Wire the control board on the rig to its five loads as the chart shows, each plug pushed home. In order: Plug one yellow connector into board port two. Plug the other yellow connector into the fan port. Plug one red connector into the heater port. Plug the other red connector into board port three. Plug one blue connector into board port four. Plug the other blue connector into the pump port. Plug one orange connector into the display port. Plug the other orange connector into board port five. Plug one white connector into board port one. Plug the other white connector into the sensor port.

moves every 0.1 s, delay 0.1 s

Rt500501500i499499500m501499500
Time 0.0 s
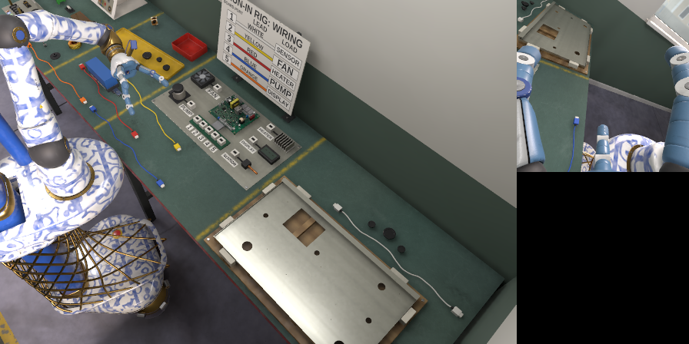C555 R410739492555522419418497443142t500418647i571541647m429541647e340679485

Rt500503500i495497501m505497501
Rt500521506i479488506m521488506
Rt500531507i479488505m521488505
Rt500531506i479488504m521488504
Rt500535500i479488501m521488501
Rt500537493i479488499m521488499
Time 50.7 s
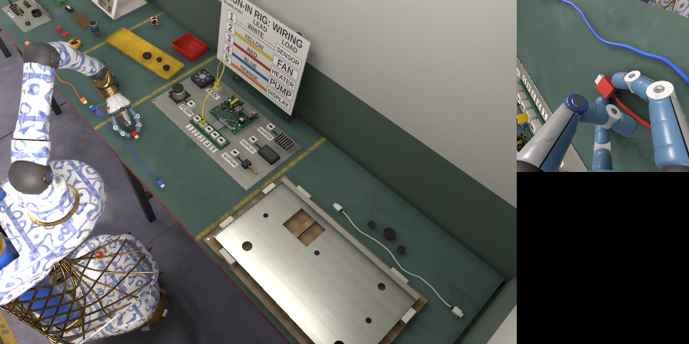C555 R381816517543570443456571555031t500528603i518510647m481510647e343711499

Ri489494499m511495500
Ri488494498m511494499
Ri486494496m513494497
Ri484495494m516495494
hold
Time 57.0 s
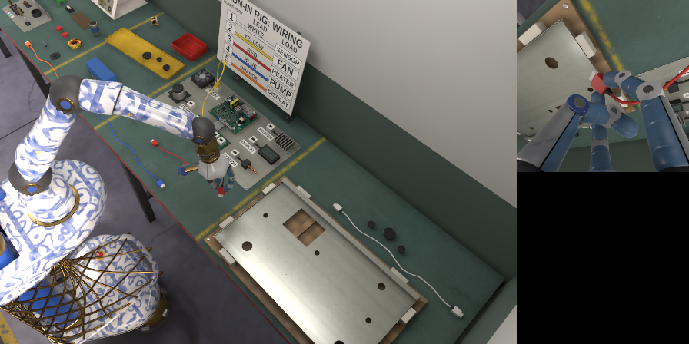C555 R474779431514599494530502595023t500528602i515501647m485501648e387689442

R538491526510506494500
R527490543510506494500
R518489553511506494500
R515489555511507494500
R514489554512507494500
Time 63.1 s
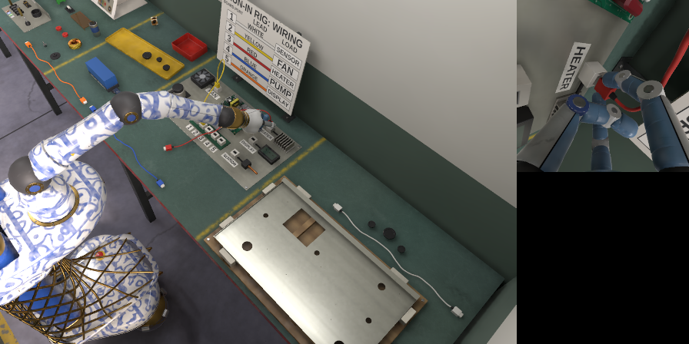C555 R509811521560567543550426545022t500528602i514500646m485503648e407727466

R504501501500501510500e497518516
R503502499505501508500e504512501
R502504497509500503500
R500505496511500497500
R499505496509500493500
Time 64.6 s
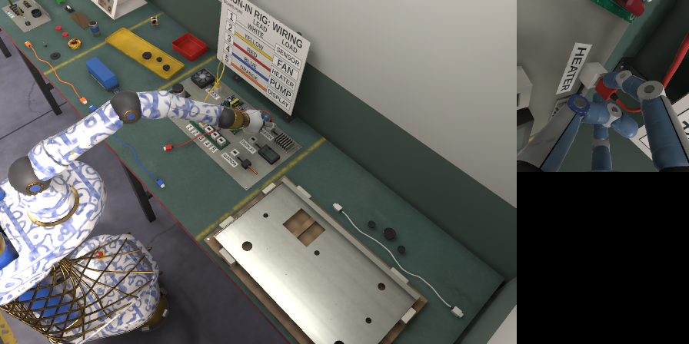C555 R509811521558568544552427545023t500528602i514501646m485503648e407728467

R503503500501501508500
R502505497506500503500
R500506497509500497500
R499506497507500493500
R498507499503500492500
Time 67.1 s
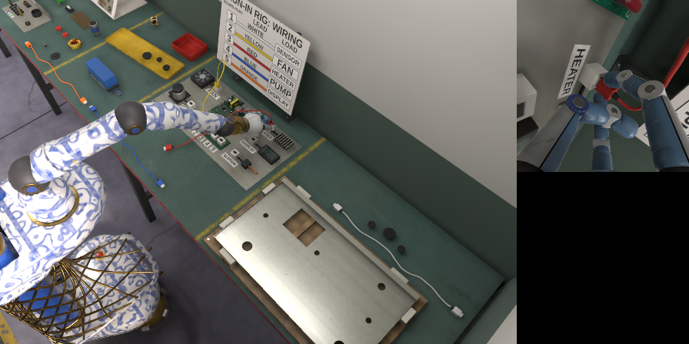C555 R509812521561560552549420535023t500528602i515502646m486504648e411728457

R499505503496499501500e498502506
R501504502495500503500e498503508
R503505501495500504500
R503504501495500505500
R504502502494501507500
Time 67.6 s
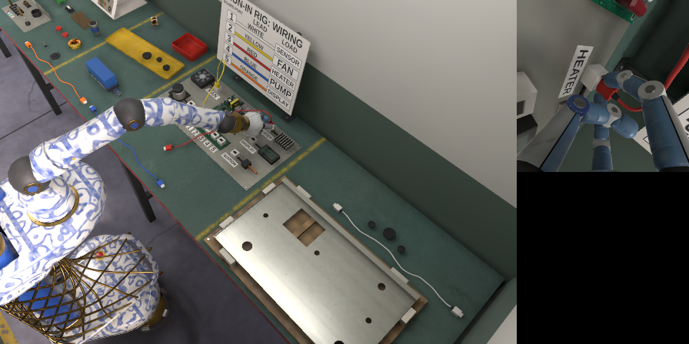C555 R509812521559565548550424541023t500528602i515502646m486505648e410728461

R504501503494501509500
R503502502496501507500
R502504500500501502500
R500506499504500497500
R499507498507500493500
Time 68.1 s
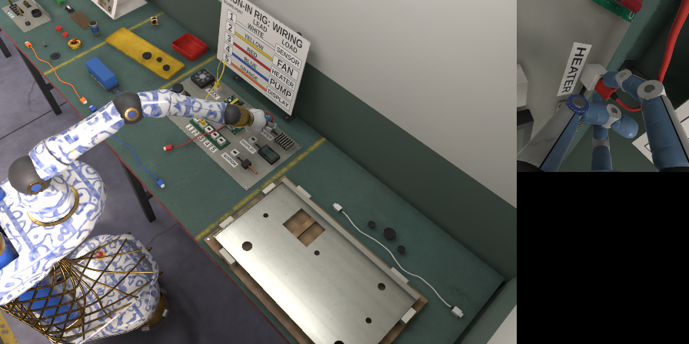C555 R510812521554572545557430544023t500528602i515500646m486503647e406733471

R499507498506500493500
R499506499503500495500
R500505500500500500500
R501503501497500503500
hold
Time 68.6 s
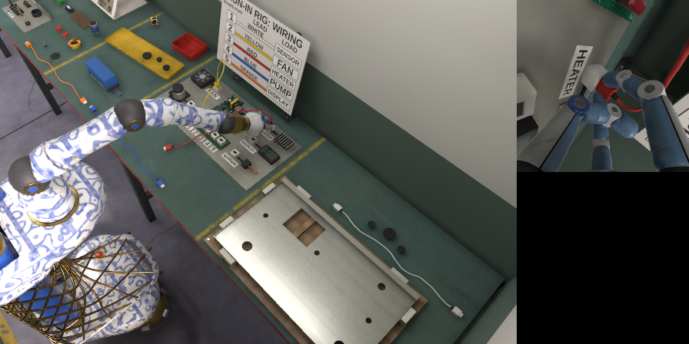C555 R509812521559565549552424539023t500528602i515501646m486504648e410729461

hold
R501504500499500501500
hold
hold
hold
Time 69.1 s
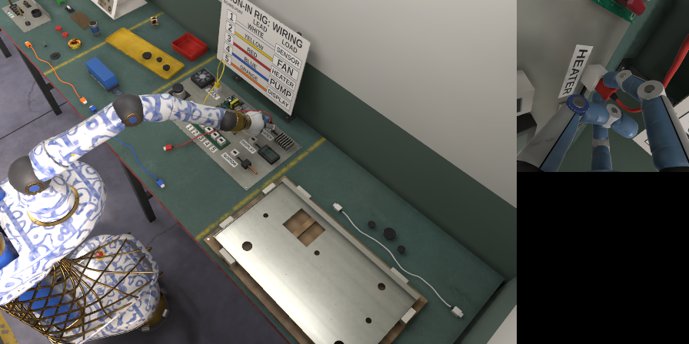C555 R510812521557567547553426541022t500528602i515501646m486503648e408729465

R500501500
R500498500
R500497500
hold
hold
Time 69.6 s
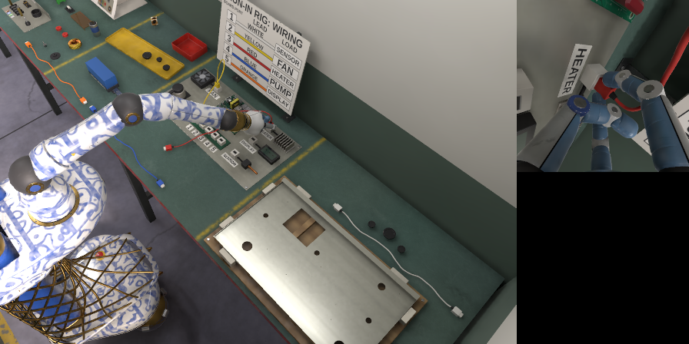C555 R509812521557567547553426541023t500528602i515500646m485502648e408729466

hold
Rt500500501i509505500m492505500
Ri508505499m491505499
Ri508505499
Ri506506500m495504500
R500501500t500500498i500505501m501503500
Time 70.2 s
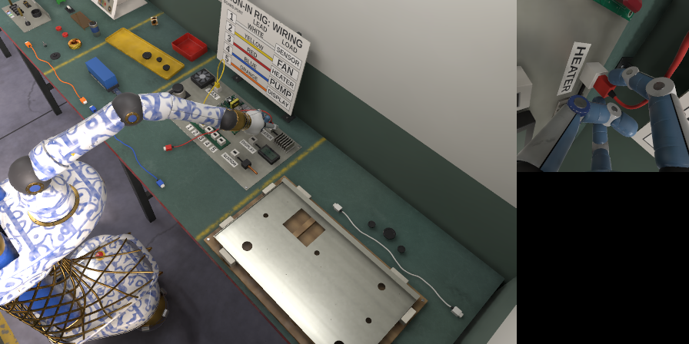C555 R510811521557567547553426541033t500528603i522504645m478507647e408728466

Ri497504501m504503500
Ri496503501m504502500
Rm503501500
Rt500500501
Ri499501500
Rt500500502
Rt500500501
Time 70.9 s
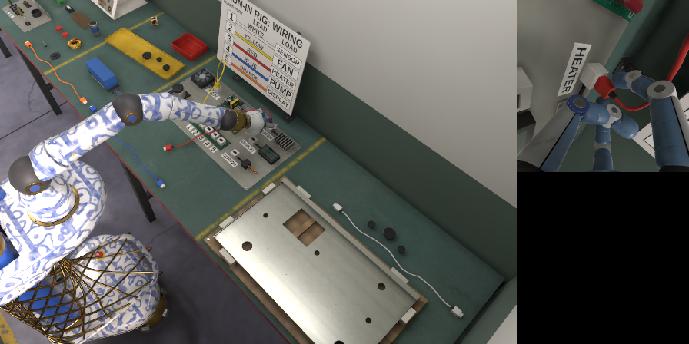C555 R510812521557567547553426541031t500528602i519510646m482510647e408729466

R499499499
R495493495
R489486491500500501500
R483474487499500506500
R480465484497501511500
R481458483496502516500
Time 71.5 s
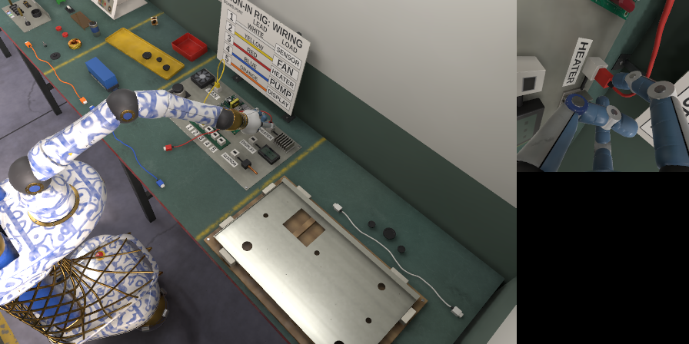C555 R507808518557568547554426541031t500528602i519511646m482510647e405721464

R483457485495502518500
R486457487494502519500
R485458488493502519500
R481460488492503519500
R476465489492503519500
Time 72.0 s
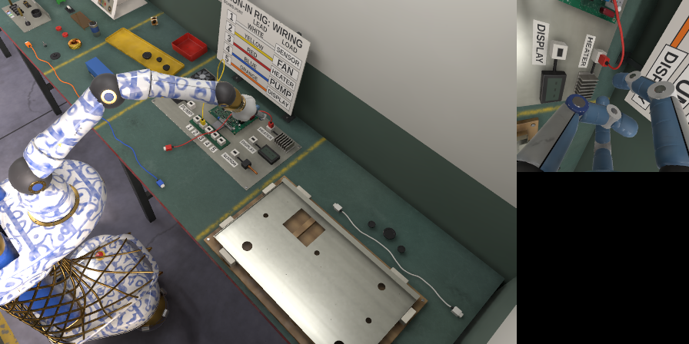C555 R496785510533586539575451545031t500528602i519511646m482510647e398712468

R469475491492503519500
R464486492491503519500
R460497496491502518500
R459506498491502518500
R459511500490503518500
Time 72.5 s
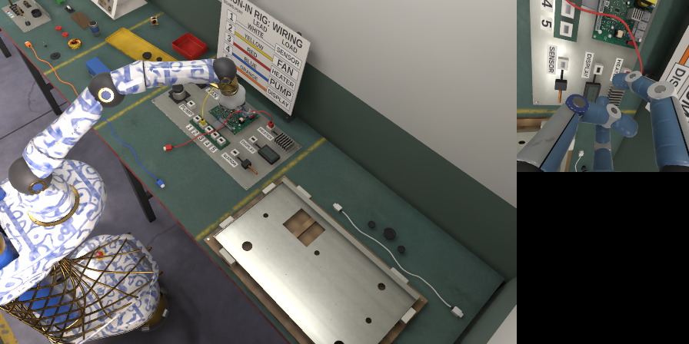C555 R479774506506597525588483545031t500528602i519511646m482510647e397711468

R459514500490503518500
R459515500490503518500
R459515500489503517500
R458515500489503517500e496510515
R458516500489502517500
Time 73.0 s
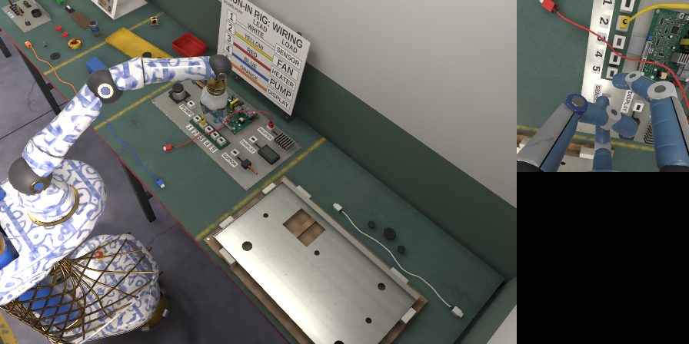C555 R457781505477597509590517540031t500528602i519511646m482510647e394713473

R459518500488502517500
R460521499487503516500
R462526499487503516500
R464530497488502515500
R469536496491502512500
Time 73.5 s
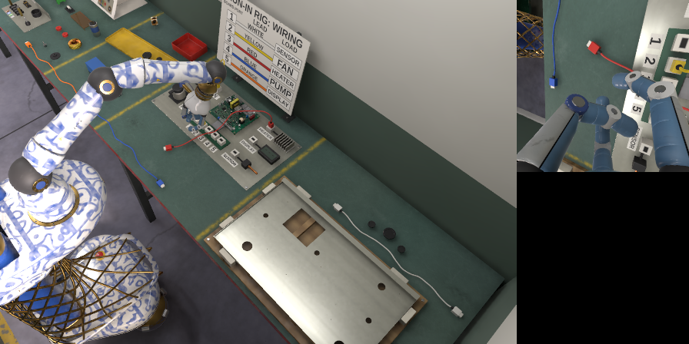C555 R435791504451587492582549529031t500528602i519511646m482510647e392719480

R474538495493501508500
R481530495
R488519497499500501500
R494508498
hold
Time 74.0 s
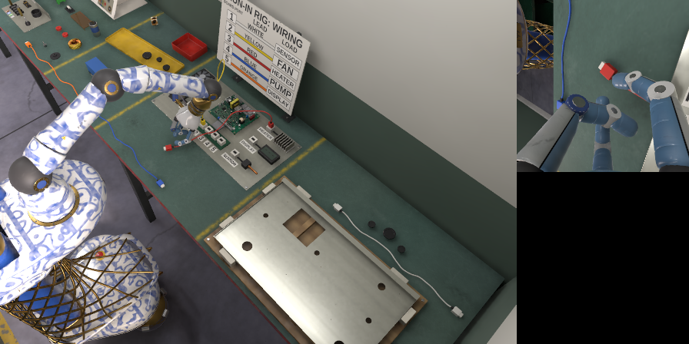C555 R423807502440579484576562522031t500528602i519511646m482510647e390724485

hold
hold
R494510499500500501500e498505505
R489520498500501502500
R489521498
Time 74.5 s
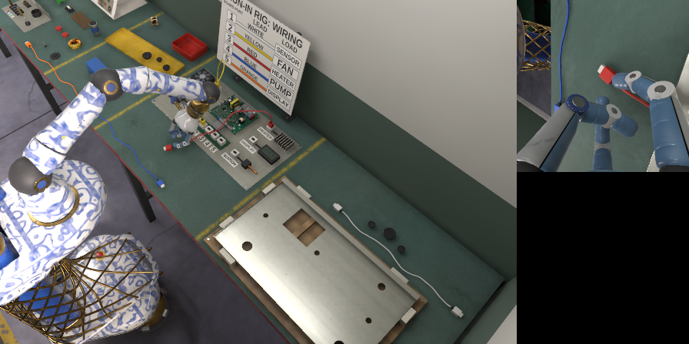C555 R421810502440578484575562522031t500528602i519511646m482510647e390725486

R492515498500500501500
R495509499
R497505499
hold
R499500500
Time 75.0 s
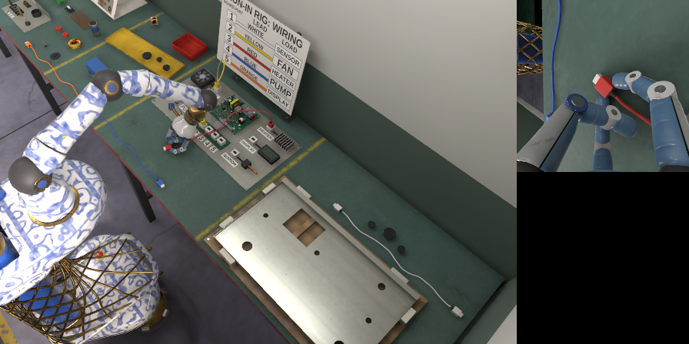C555 R417816501439577484574563522031t500528602i519511646m482510647e389727488

hold
R500500500
hold
Ri492495500m508496500
Ri490494500m511494499
Ri489494499m512494498
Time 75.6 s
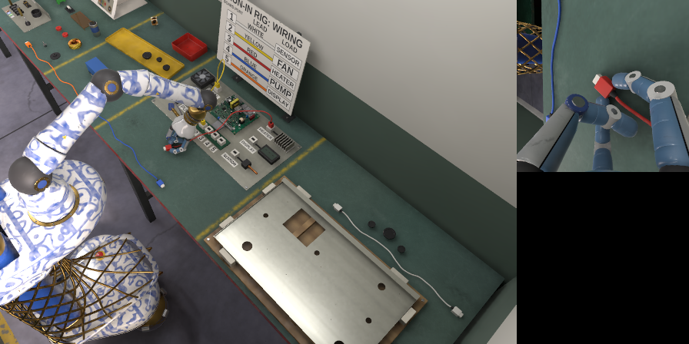C555 R417816501439577484574563522030t500528602i518510647m483510647e389727488

Ri487494497m514494496
Ri484495495m516495494
Ri484497494
Ri484498494
Rm515498494
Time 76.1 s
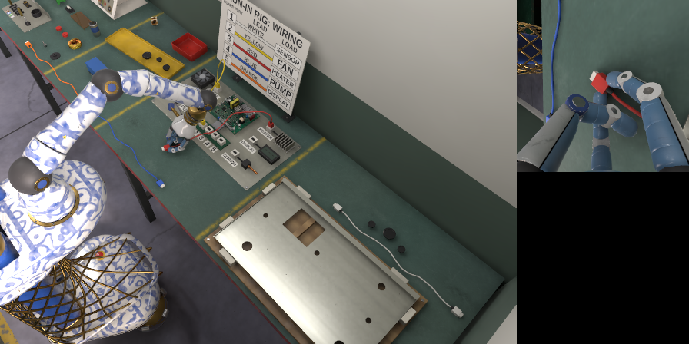C555 R417816501439577484574563522024t500528602i515505649m485504649e389727488

hold
hold
hold
Ri492499497m509499496
Ri484495492m516495492
hold
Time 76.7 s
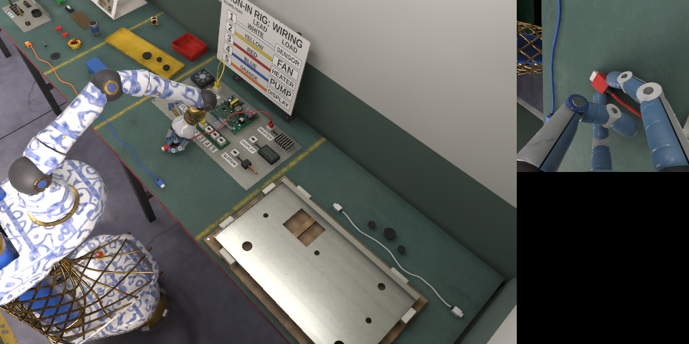C555 R417816501439577484574563522024t500528602i515505649m485504649e389727488

Ri484496492
Ri485498493m516498492
Rm516498493
hold
hold
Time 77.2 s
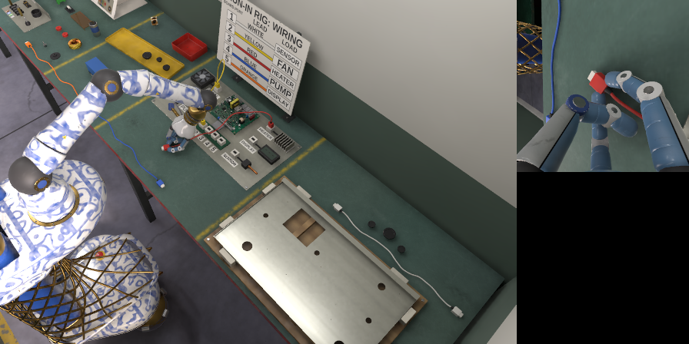C555 R417816501439577484574563522023t500528603i515503648m485502648e389727488

hold
Ri483496491m517497491
hold
hold
hold
Ri483498492
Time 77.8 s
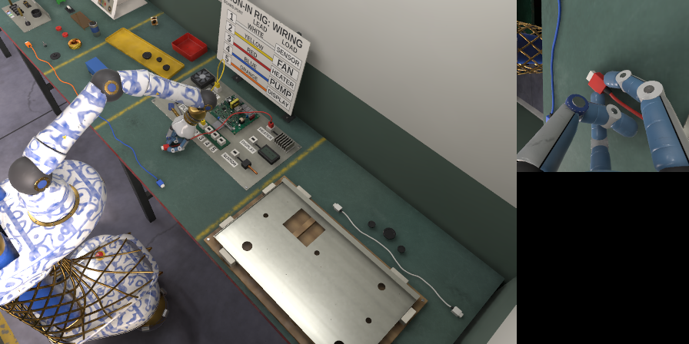C555 R417816501439577484574563522023t500528602i515501647m486501647e389727488

hold
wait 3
Ri482497490m518497490
Ri481496490m520497489
Rm520497490
hold
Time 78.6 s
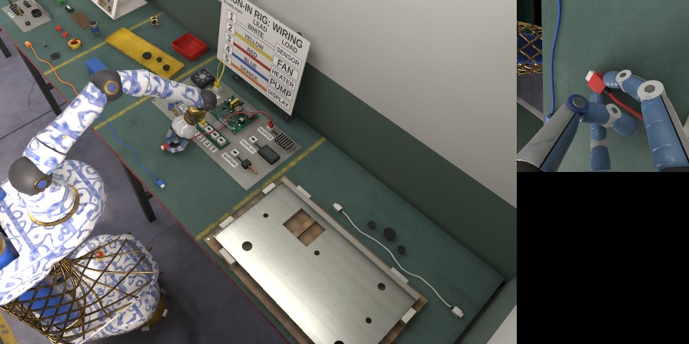C555 R417816501439577484574563522022t500528603i515501646m486500646e389727488

Rt500500499i481498491
Rt500500498
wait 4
R500490500
R500480500499500499500
R502470501498498495500
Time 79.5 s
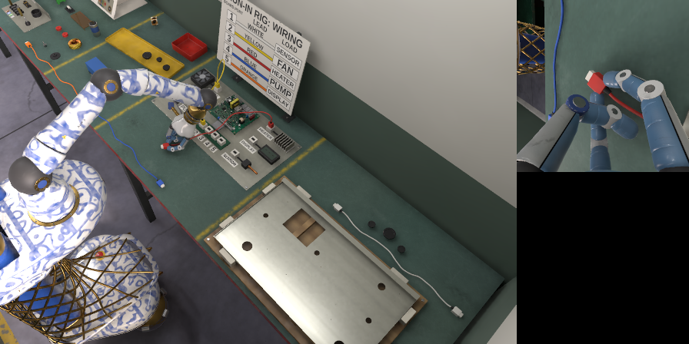C555 R417814501439578484574563522022t500528600i515501646m486500646e389726487

R504465503497495490500
R505464504496493486500
R506467504495492484500
R507469504495492483500e469478505
R507470504496492483500e468480504
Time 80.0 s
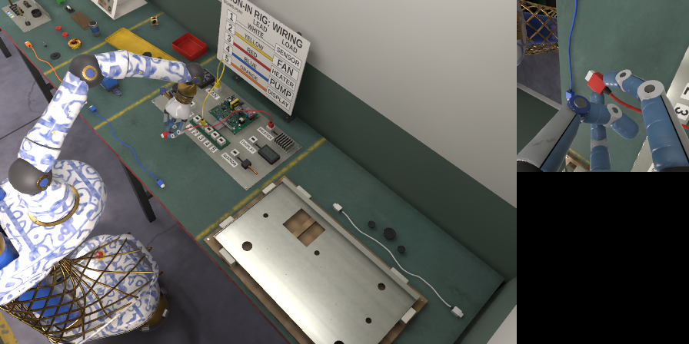C555 R421797502459588474584547526022t500528600i515501646m486500646e378713488

R508470504497492482500
R509471504498493482500
R510471505499493482500
R510472505500493482500
R512472505502493482500
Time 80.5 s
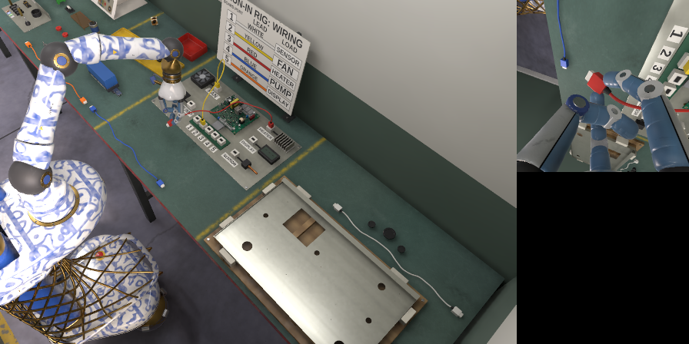C555 R426782504493594468591519537022t500528600i515501646m486500646e363702488

R513472505503493482500
R514473506504493483500
R515474507506494483500
R517475507507494484500
R519476507508493484500
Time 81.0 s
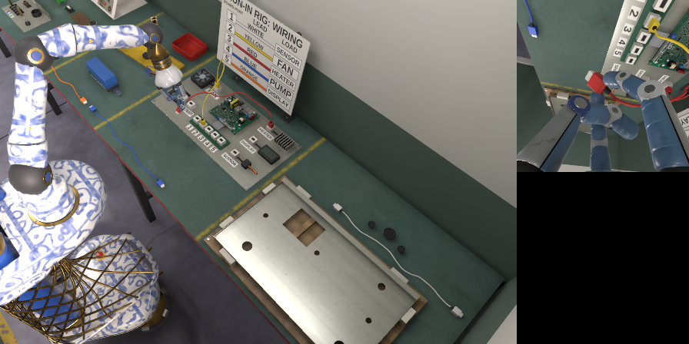C555 R434769507523594475588491546022t500528600i515501646m486500646e351693482

R522481508510492485500e488488488
R523488509511492486500
R521503509512492487500
R516518509513492488500
R510527507514491489500
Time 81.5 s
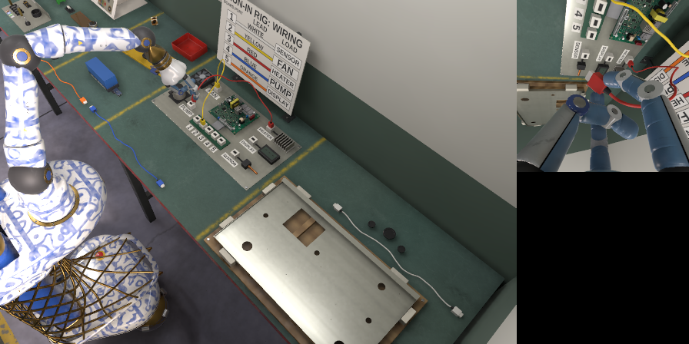C555 R446763513550587499574458553022t500528600i515501646m486500646e346687476

R506530504515490490500
R504531502515490491500
R503532501515490493500
R503530500514491494500
R503525499513491494500
